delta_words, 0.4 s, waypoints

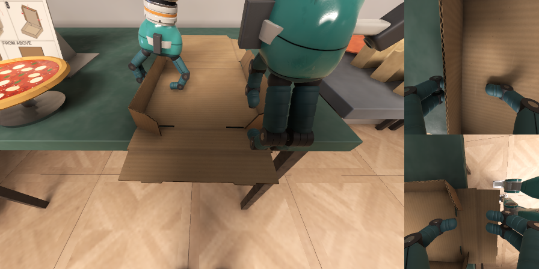R 79 145 149, 1 100 8, -3 8 -100, 45, tips 0 -32 130, 12 31 131, -12 30 131. L -111 209 348, -21 98 1, 98 21 -2, 44, tips 0 31 129, 12 -30 130, -12 -30 130. Base. Head 0 50. Camera 217, 0 76 64, 100 0 0

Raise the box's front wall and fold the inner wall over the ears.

R left 1 down 37 near 55 tipaway 0 close 1t500500500i500500500m500501501 L down 9 near 2 tipleft 1 close 15t500500502i500507499m500507498 B500500500
